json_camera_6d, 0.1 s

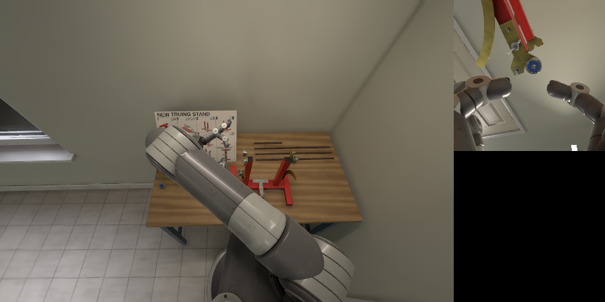R 1 7 812, 99 13 0, 13 -99 11, 42, tips 0 -33 158, 30 125 157, 0 32 160, -30 122 159. Base. Camera 980, 0 -55 -83
{"arm": {"position": [0.001, 0.007, 0.812], "rotation": [-0.017, 0.113, 0.994, 0.125, -0.986, 0.114], "gripper": 0.042, "thumb": [0.000, -0.033, 0.158], "index": [0.030, 0.125, 0.157], "middle": [0.000, 0.032, 0.160], "ring": [-0.030, 0.122, 0.159]}, "base": [0.000, 0.000, 0.000]}

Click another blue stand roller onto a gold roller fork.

{"arm": {"position": [-0.051, 0.025, 0.826], "rotation": [-0.150, 0.197, 0.969, 0.350, -0.906, 0.238], "gripper": 0.047, "thumb": [0.000, -0.036, 0.158], "index": [0.030, 0.125, 0.157], "middle": [0.000, 0.034, 0.160], "ring": [-0.030, 0.126, 0.156]}, "base": [0.000, 0.000, 0.000]}
